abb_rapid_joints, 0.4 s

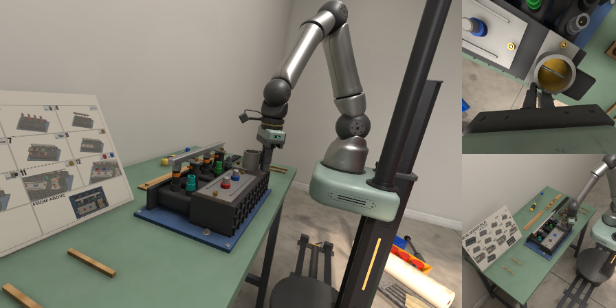R joints -13 21 43 129 -23 38 39, 280 292 105, 0 0 -100, 55 -84 0, 9. Torso joints 545. Base. Camera 136 960 311, 35 -90 -26, -91 -39 12
MoveAbsJ [-13.0,20.5,42.6,129.1,-22.8,37.6,39.0], vmax, fine, tool0;
g_MoveTo 9.1;
Set_torso [544.7];
Set_base [0.0,0.0,0.0];

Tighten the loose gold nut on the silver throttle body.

MoveAbsJ [-20.7,18.9,33.9,128.9,-17.8,36.4,67.0], vmax, fine, tool0;
g_MoveTo 0.0;
